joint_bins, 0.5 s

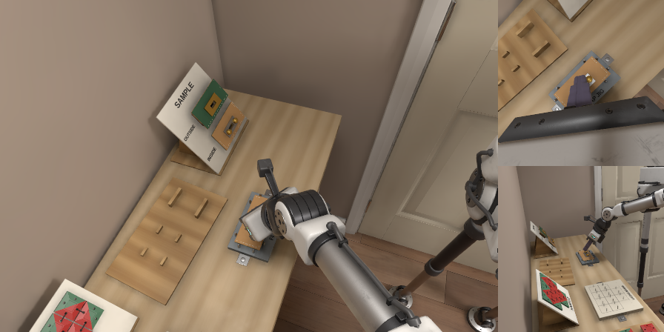R joints -86 108 98 141 -87 -37 163, 629 8 56, 42 -38 -82, -66 -75 1, 0. Torso joints 565. Camera 521 345 715, 19 -55 -81, -97 -24 -6

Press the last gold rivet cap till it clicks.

122 125 135 123 123 132 146 0 128
